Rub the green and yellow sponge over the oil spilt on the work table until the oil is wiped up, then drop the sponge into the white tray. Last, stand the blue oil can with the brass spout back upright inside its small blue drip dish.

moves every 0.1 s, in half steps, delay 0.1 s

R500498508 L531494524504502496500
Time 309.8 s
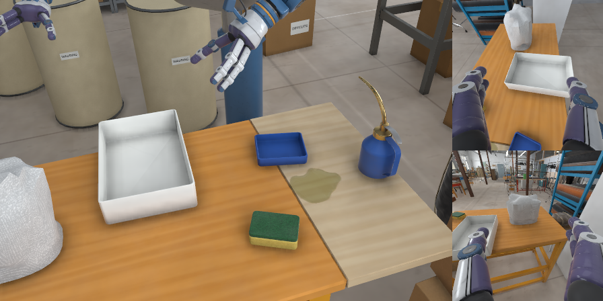C539 R366602502504518402401491494126t500425646i512574647m488574647e369532619 L482604448424554464464511593126t500575645i512426647m488426647e586541521

L533496518506498496500
L536506500508486498500
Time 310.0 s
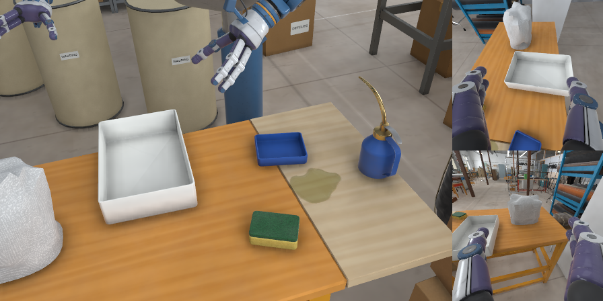C539 R365602502504518402401491495126t500425646i512574647m488574647e369533620 L483604447425556465464509593126t500575645i512426647m488426647e585539521

L552526464512466501500
L568548425516444505500
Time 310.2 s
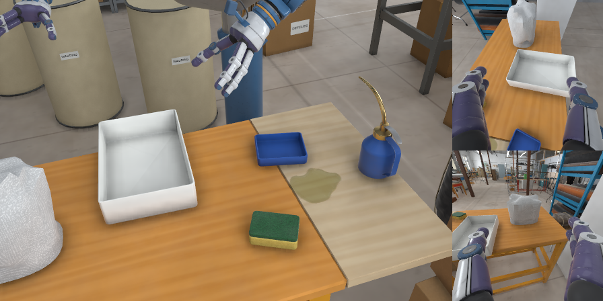C539 R365602502504518402401491495126t500425646i512574647m488574647e369533620 L485607441429557459454505588126t500575645i512426647m488426647e582538519

R498498508 L573548405508422506500
L587552398504414496500
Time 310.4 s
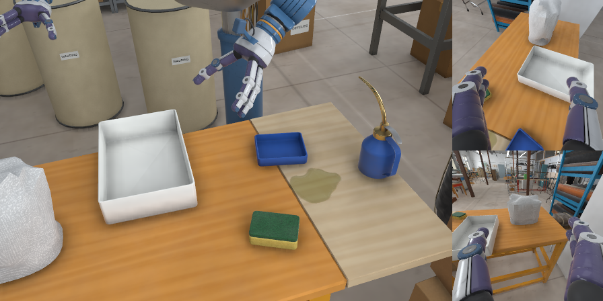C539 R365602502504518402401491495126t500425646i512574647m488574647e369533620 L491614428441558444431500573126t500575645i512426647m488426647e574535514

L594560410507420486500
L584560428508422496500
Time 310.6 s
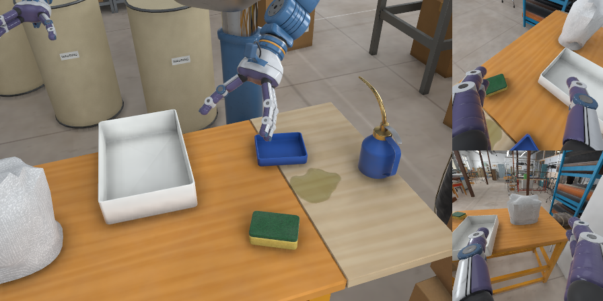C539 R365603502504518402401491495126t500425646i512574647m488574647e369533620 L500622416462562431413502550126t500575645i512426647m488426647e565534510

L559548443502434502500
L534530462496458502500
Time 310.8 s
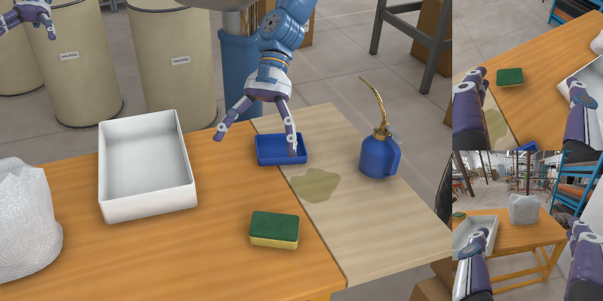C539 R365602502504518402401491495126t500425646i512574647m488574647e369533620 L507628409479563425404499527126t500575645i512426647m488426647e555534505

L517512483496478500500
L512502499
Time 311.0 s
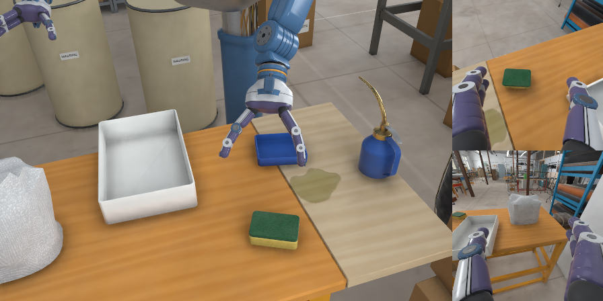C539 R365603502504518402401491495126t500425646i512574647m488574647e369533620 L508630406486562423402499518126t500575645i512426647m488426647e551535503

hold
hold
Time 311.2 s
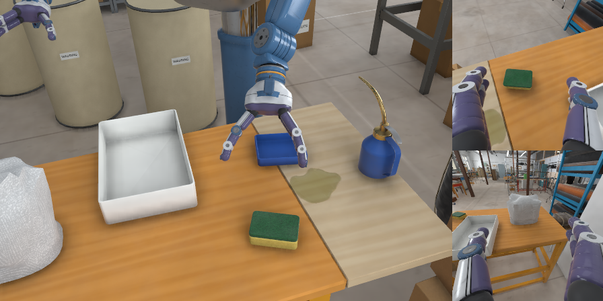C539 R365602502504518402401491495126t500425646i512574647m488574647e369533620 L509630407486561422402500517126t500575645i512426647m488426647e551535503

hold
hold
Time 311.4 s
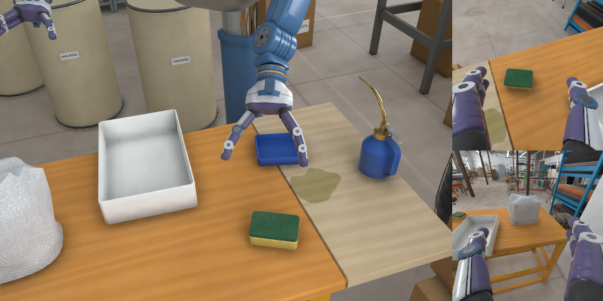C539 R365602502504518402401491495126t500425646i512574647m488574647e369533620 L509630407486561422402500517126t500575645i512426647m488426647e551535503

hold
L508496506
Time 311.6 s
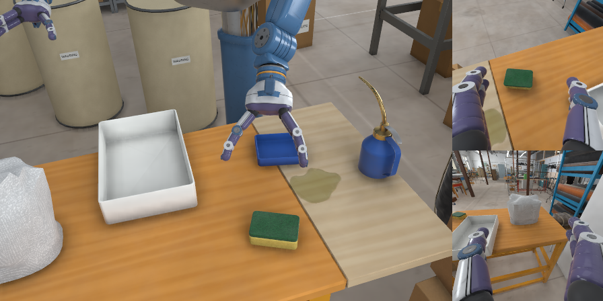C539 R365603502504518402401491495126t500425646i512574647m488574647e369533620 L509630406486562422402500517126t500575645i512426647m488426647e551535503

L510494506
hold
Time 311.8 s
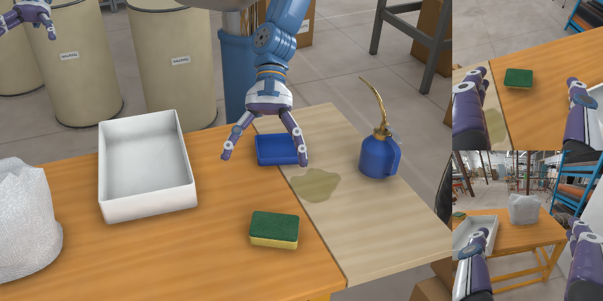C539 R365602502504518402401491495126t500425646i512574647m488574647e369533620 L509630407486561422402500517126t500575645i512426647m488426647e551535503

hold
hold
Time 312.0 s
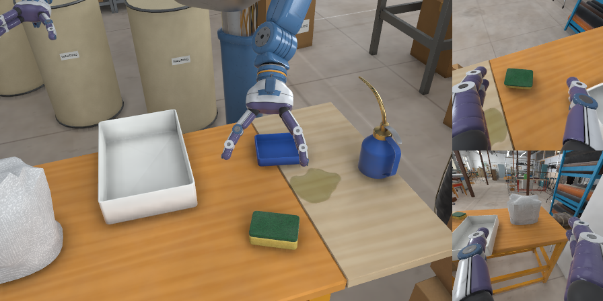C539 R365602502504518402401491495126t500425646i512574647m488574647e369533620 L509630407486561422402500517126t500575645i512426647m488426647e551535503

L510510496t500495500i500505500m500505500
L515524489
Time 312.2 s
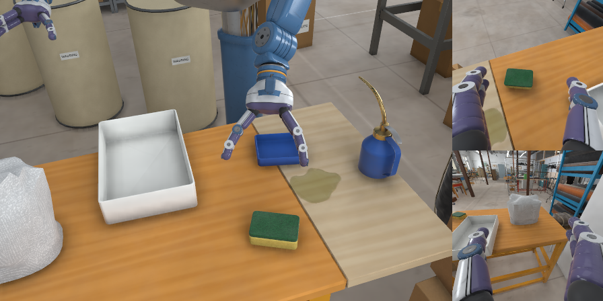C539 R365602502504518402401491495126t500425646i512574647m488574647e369533620 L509631406486561422402500517126t500574646i512427647m488427647e551535503

L517536479500502500500t500495500i500505500m500505500
L519544473t500499500i500501500m500501500
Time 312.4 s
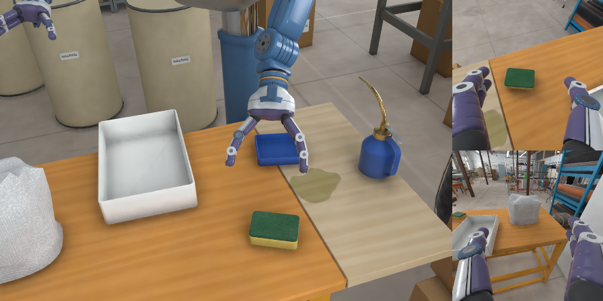C539 R365602502504518402401491495126t500425646i512574647m488574647e369533620 L510635404485562423402500518122t500570646i512431647m488431647e550539501

L524556467500502500500t500496501i500503501m500503501
L522564465500504500500t500498500i500501500m500501500
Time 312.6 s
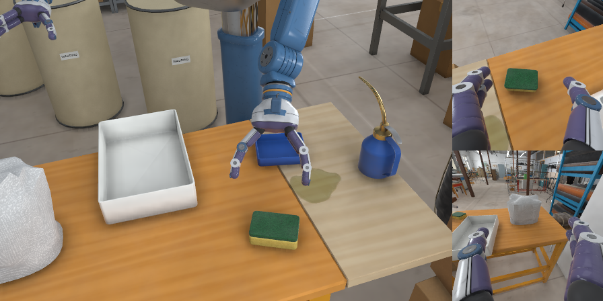C539 R365602502504518402401491495126t500425646i512574647m488574647e369533620 L512642400485562423402499519121t500569646i512432647m488432647e547544497

L518564469t500498501i500502501m500502501
L513562475t500495501i500505501m500505501
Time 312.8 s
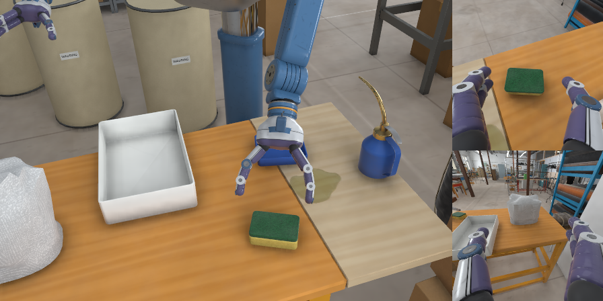C539 R365602502504518402401491495126t500425646i512574647m488574647e369533620 L514651395484562423402499520117t500567646i512433647m488433647e544550494

L505552484t500499500i500500499m500500499
L500544492t500497500i500502500m500502500
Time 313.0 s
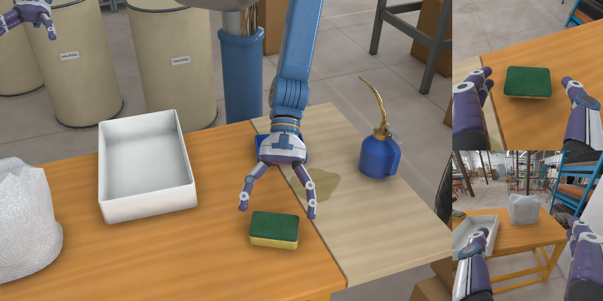C539 R365602502504518402401491495126t500425646i512574647m488574647e369533620 L514656393484562423402499520112t500565647i512436648m488436648e540556491

L502530496t500501499i500497499m500497499
L502520500t500498500i500502500m500502500
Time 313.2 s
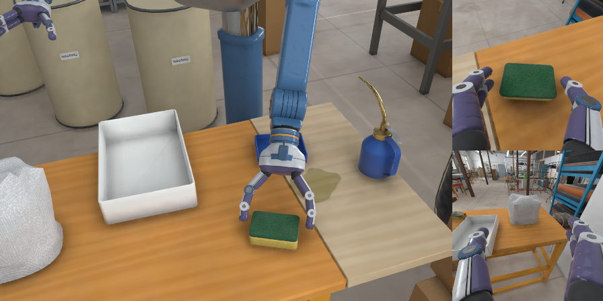C539 R365602502504518402401491495126t500425646i512574647m488574647e369533620 L514661392484562423402499520113t500565646i512434647m488434647e538560490

L504508502t500500499i500502499m500502499
Lt500499500i500501500m500501500
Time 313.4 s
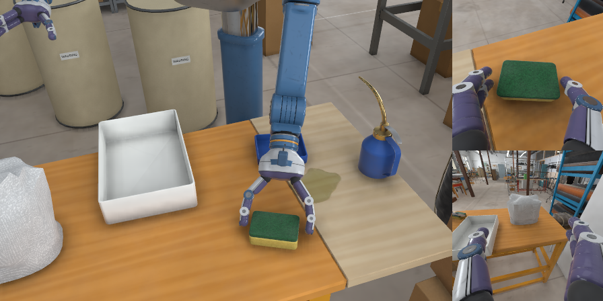C539 R365602502504518402401491495126t500425646i512574647m488574647e369533620 L513662391484562423402499520111t500564646i512436647m488436647e537561490

Lt500500499i500501499m500501499
Lt500497500i500502500m500502500
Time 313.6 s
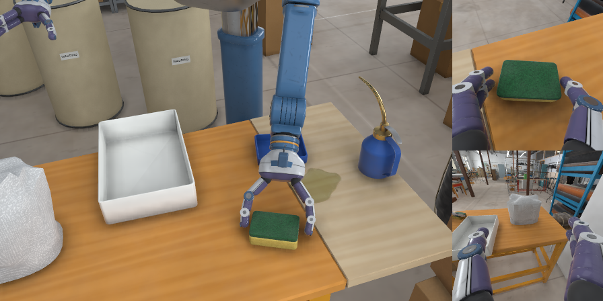C539 R365602502504518402401491495126t500425646i512574647m488574647e369533620 L514662391484562423402499520111t500564646i512436647m488436647e537561490

Li500504500m500504500
Lt500490500i500512500m500512500
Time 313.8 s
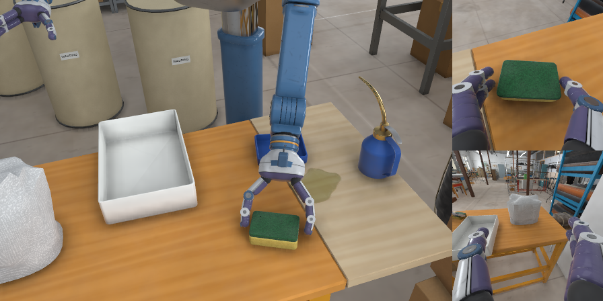C539 R365602502504518402401491495126t500425646i512574647m488574647e369533620 L514662391484562423402499520107t500562646i512438647m488438647e537561490

Lt500490500i500512500m500512500
Li500512500m500512500
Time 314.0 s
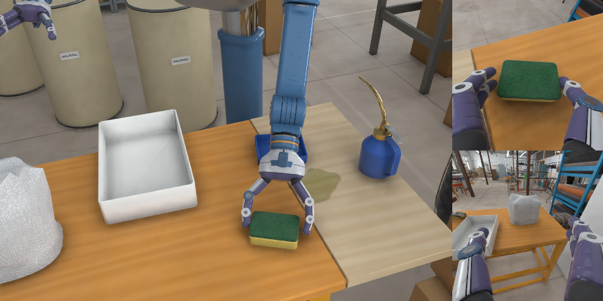C539 R365602502504518402401491495126t500425646i512574647m488574647e369533620 L514662391484562423402499520092t500556646i512447647m488446647e537561490

Lt500494500i500512500m500512500
Lt500495500i500505500m500505500
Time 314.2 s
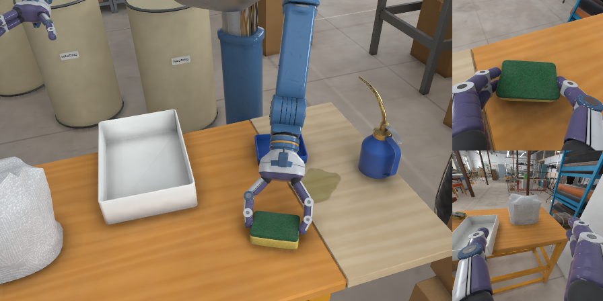C539 R365602502504518402401491495126t500425646i512574647m488574647e369533620 L514662391484562423402499520086t500554646i512452647m488450647e537561490

Lt500493500i500505500m500505500
Lt500491500i500504500m500505500
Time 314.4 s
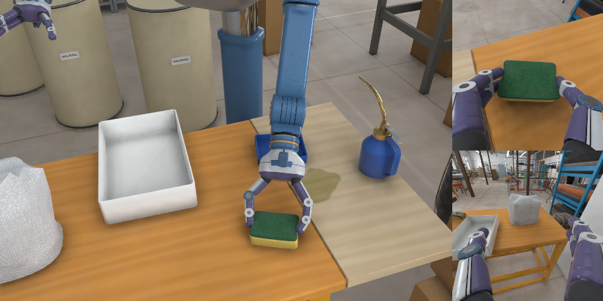C539 R365602502504518402401491495126t500425646i512574647m488574647e369533620 L514662391484562423402499520082t500551646i512454647m488452647e537561490

Lt500491500
Lt500501500
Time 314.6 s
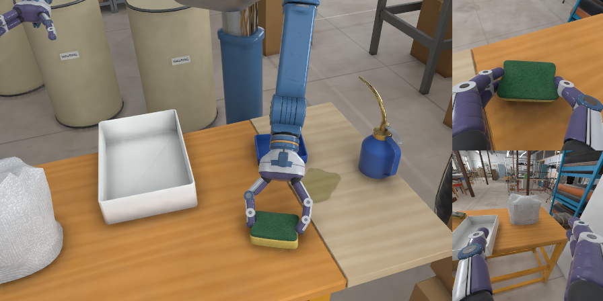C539 R365602502504518402401491495126t500425646i512574647m488574647e369533620 L514661391484562423402499520079t500549646i512455647m488453647e537561490

Lm500505500
hold
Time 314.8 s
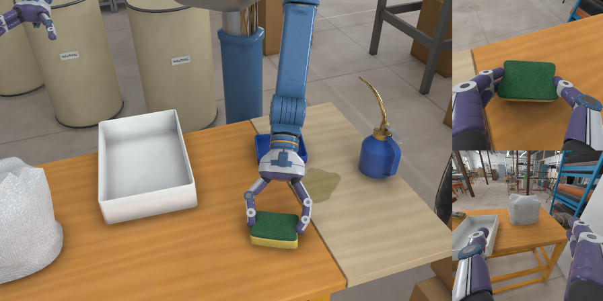C539 R365602502504518402401491495126t500425646i512574647m488574647e369533620 L514661391484562423402499520081t500552646i512455647m488453647e537561490

Lt500494500m500502500
Lt500489500i500505500m500504500
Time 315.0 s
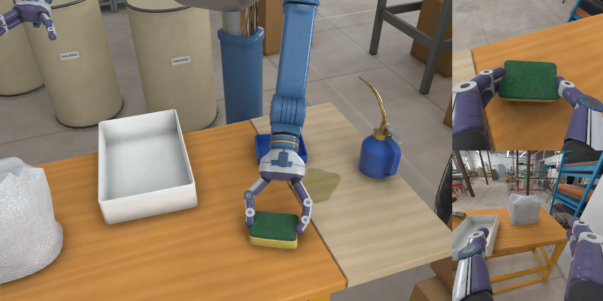C539 R365602502504518402401491495126t500425646i512574647m488574647e369533620 L514662391484562423402499520081t500553646i512456647m488454647e537561490

Lt500486500i500508500m500507500
hold
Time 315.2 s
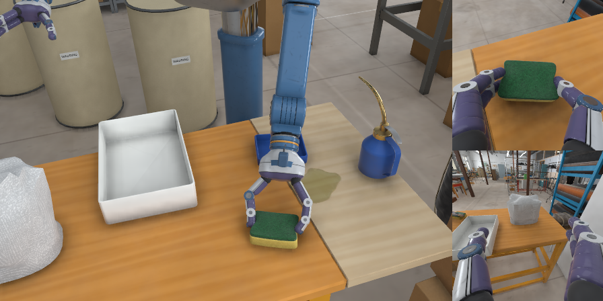C539 R365602502504518402401491495126t500425646i512574647m488574647e369533620 L514661391484562423402499520074t500547646i512458647m488455647e537561490

Lt500490500m500508500
Lt500491499i500506499m500508499
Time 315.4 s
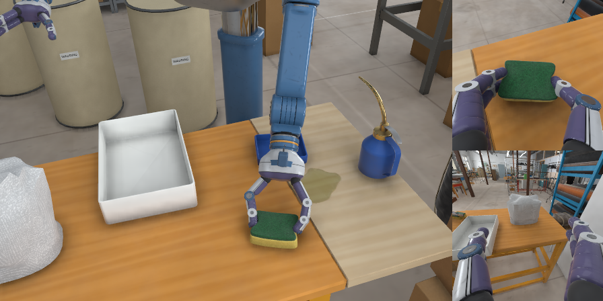C539 R365602502504518402401491495126t500425646i512574647m488574647e369533620 L514661391484562423402499520071t500545646i512460647m488456647e537561490

Lt500491499i500507499m500508499
Lt500490499i500507499m500509499
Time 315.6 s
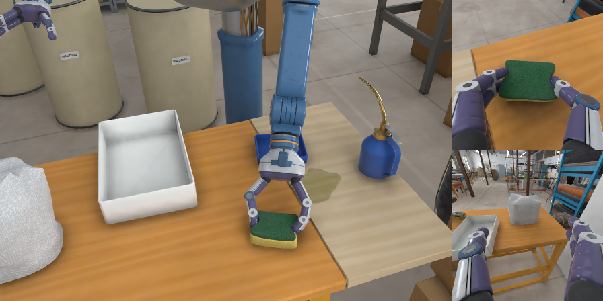C539 R365602502504518402401491495126t500425646i512574647m488574647e369533620 L514661391484562423402499520067t500543645i512461646m488457646e537561490

Lt500492500
L506490508t500494500i500504500m500506500
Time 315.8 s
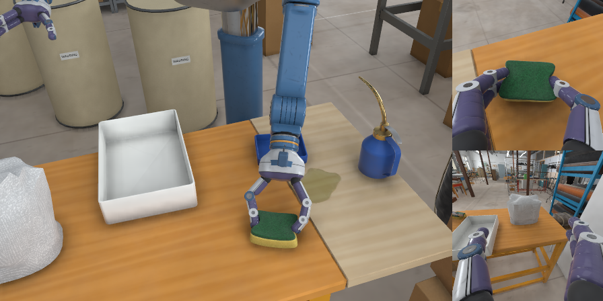C539 R365602502504518402401491495126t500425646i512574647m488574647e369533620 L514661391484562423402499520065t500542645i512462646m488459646e537561490

L509480512t500496500
L517474519t500497500i500502500m500504500
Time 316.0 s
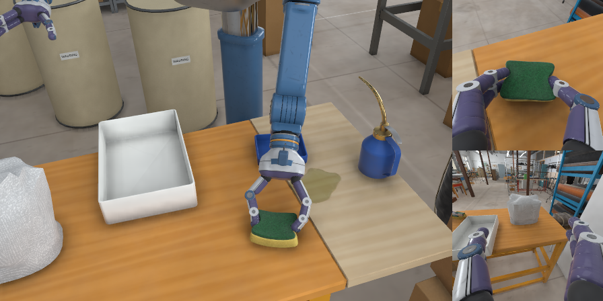C539 R365603502504518402401491495126t500425646i512574647m488574647e369533620 L514660392484562423402499520065t500542646i512463646m488459646e539559490

L525470527m500504500
L532478538498494500500t500498500i500501500m500503500
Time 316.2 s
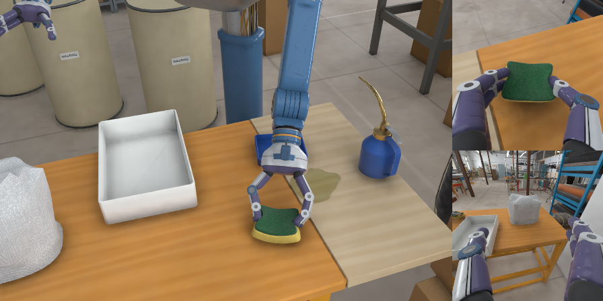C539 R365603502504518402401491495126t500425646i512574647m488574647e369533620 L516657394484562423402500520065t500543646i512463646m488458646e543556491

L540492548496484500500
L545500554496478500500
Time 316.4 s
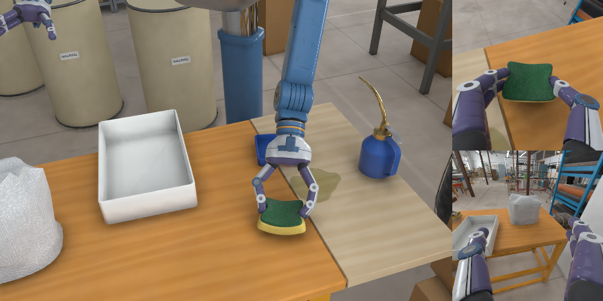C539 R365602502504518402401491495126t500425646i512574647m488574647e369533620 L520657399488561421401499515067t500544646i512463646m488458646e547554493

L549502556498478498500t500497500i500501500
L546500552500480498500
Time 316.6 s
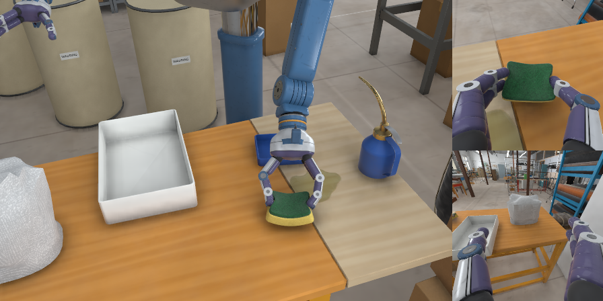C539 R365602502504518402401491495126t500425646i512574647m488574647e369533620 L525657405494560420400500507067t500544646i512462647m488458646e551553494

L542494546502480500500t500497500m500503500
L534490536504484500500
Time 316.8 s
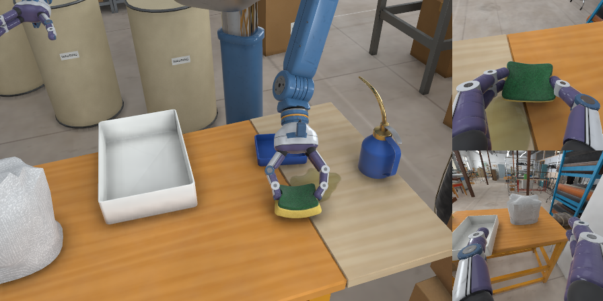C539 R365602502504518402401491495126t500425646i512574647m488574647e369533620 L528657410500560420400499500068t500545646i512462647m488458647e555552496

L527490529504488498500i500501500
L519492519502492498500m500504500
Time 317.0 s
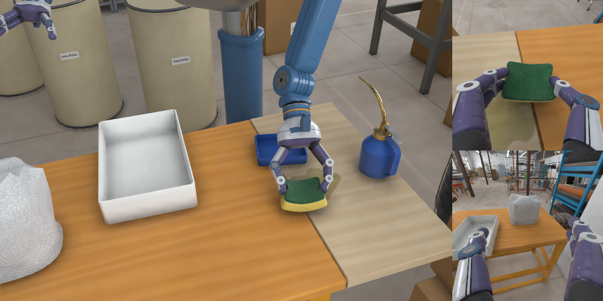C539 R365602502504518402401491495126t500425646i512574647m488574647e369533620 L531656413504562421400500495069t500545646i512462647m488457647e558551497

Lt500495500i500503500m500505500
Lt500494500i500504500m500506500
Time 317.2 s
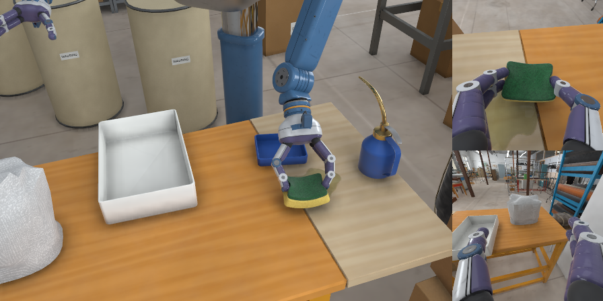C539 R365602502504518402401491495126t500425646i512574647m488574647e369533620 L531656414505562421400500494068t500545646i512462647m488457647e558550497

Lt500493500m500507500
Lt500494500m500506500
